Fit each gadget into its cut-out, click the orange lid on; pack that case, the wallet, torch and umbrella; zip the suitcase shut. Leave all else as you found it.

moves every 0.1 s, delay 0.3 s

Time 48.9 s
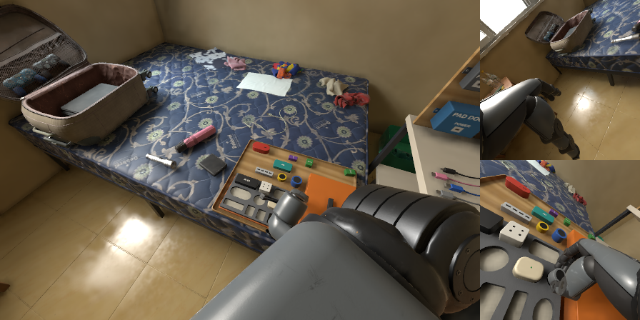C550 R550668336500600499561500579024t517526623i525566624m506567625r486542556e580604240 L358596240500600500562500422096t517513622i529394623m506393625r482393621e418592157 E462550

R500504500
hold
hold
hold
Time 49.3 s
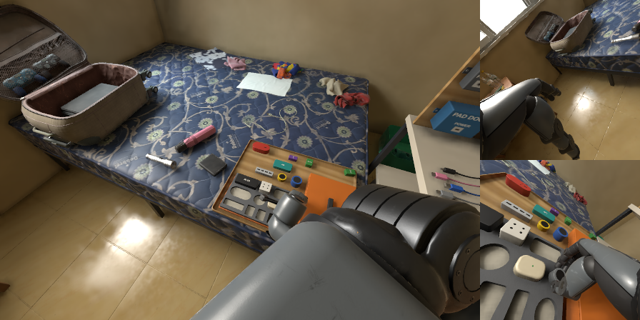C550 R550670336500600499561500579024t517526623i525566624m506567625r486542556e580605240 L358596240500600500562500422096t517513622i529394623m506393625r482393621e418592157 E462550

Rt501509498i500495499m500495498
R500501500t500499500i500499500m500499500
R500500500i500501500m500501500
Rt500499500i500502500m500502500
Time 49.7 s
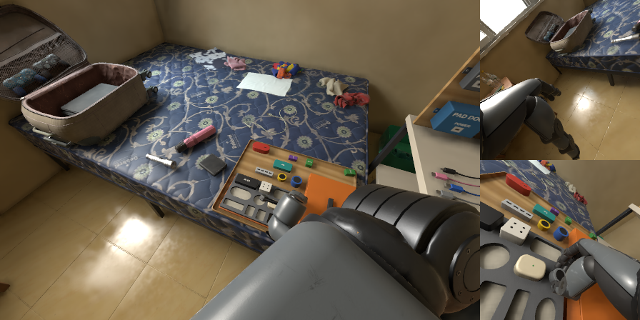C550 R550670336500600499561500579024t517526623i525566624m506567625r486542556e580605240 L358596240500600500562500422096t517513622i529394623m506393625r482393621e418592157 E462550

R500499500t500499500i500503500m500503500
Rt500498500i500503500m500503500
R500497500t500495500i501506500m500506500r500499504
R500495500m500504500r500498506
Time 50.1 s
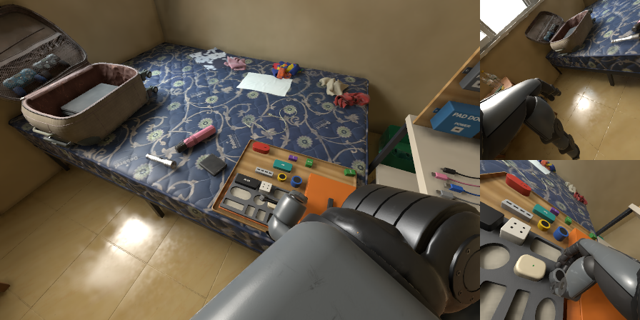C550 R549670336500600499561500579029t517524624i525569625m506570625r486542556e580605240 L358596240500600500562500422096t517513622i529394623m506393625r482393621e418592157 E462550

R500486500r500498507
R501476500r500499506
R507471504500499500500r500500504e510494500
R515473509500497500500r500500503
